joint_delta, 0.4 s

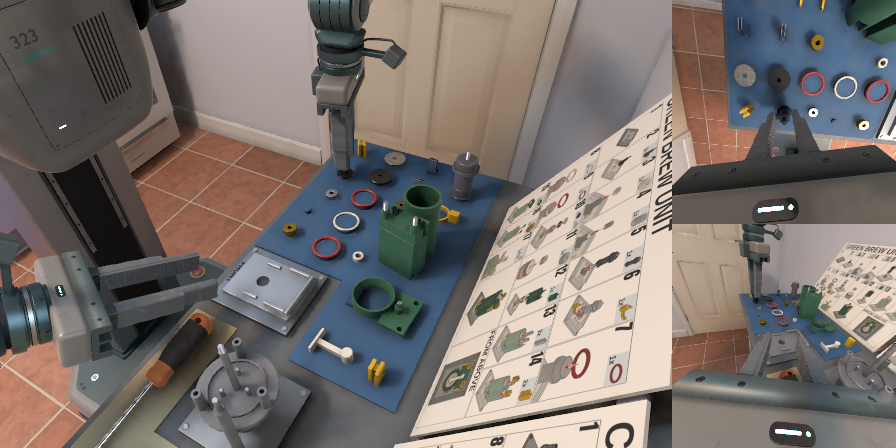R joints 80 79 -105 141 -108 7 -3, 452 -153 86, 39 85 -35, 91 -42 0, 46. L joints 103 46 -104 129 -86 81 -83, 468 199 46, 0 0 -100, 26 -96 0, 30. Torso joints 620. Camera 808 -386 538, -38 61 -70, 87 49 -4

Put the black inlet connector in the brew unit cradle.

L504497497501500501503478
